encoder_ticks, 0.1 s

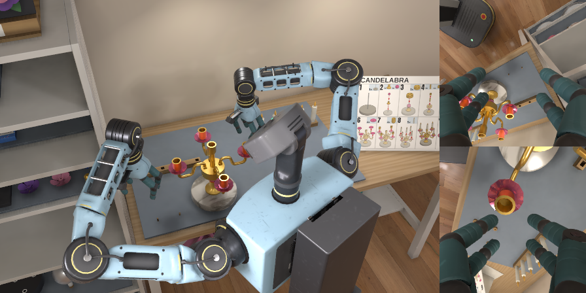R joints 136 50 -125 111 112 -89 46, 436 -241 265, 2 -12 -99, 100 8 1, 35, tips 18 -25 131, 19 26 131, -19 26 131, -19 -26 131. L joints 125 62 -90 115 -61 104 93, 383 220 359, 6 -9 -99, 81 58 0, 65, tips 18 40 131, 19 -41 131, -19 -40 131, -19 40 131. Torso joints 647. Base. Camera -411 583 1285, 57 -47 -68, -65 -76 -3
3597,2621,631,3308,3320,1039,2573,35,18,-25,131,19,26,131,-19,26,131,-19,-26,131,3470,2754,1019,3353,1349,3228,3110,65,18,40,131,19,-41,131,-19,-40,131,-19,40,131,647,0,0,2048

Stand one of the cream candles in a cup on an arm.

3560,2656,610,3210,3244,994,2543,34,18,-25,131,19,26,131,-19,26,131,-19,-26,131,3469,2753,1018,3352,1349,3229,3110,65,19,41,131,19,-41,131,-19,-40,131,-19,40,131,647,0,0,2048
